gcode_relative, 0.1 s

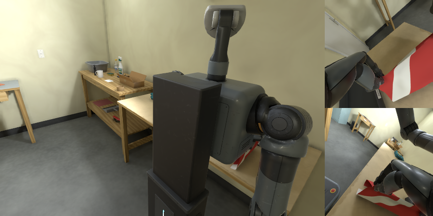R 315 -44 922, 1 18 -98, 1 98 18, 0, tips 15 36 125, 23 47 124, 6 48 125, -13 48 121. L 533 -48 921, 1 18 -98, 1 98 18, 0, tips 16 -33 122, 23 -45 123, 6 -44 123, -13 -48 121. Base. Camera -461 -309 1448, 61 69 -40, 76 -65 2

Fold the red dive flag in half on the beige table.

T1 G91 G1 X0.3 Y-6.9 Z-6.3 A1.2 B-0.2 C0.0 S0.0
T2 G91 G1 X0.0 Y-7.5 Z-6.0 A1.0 B0.1 C0.0 S0.0
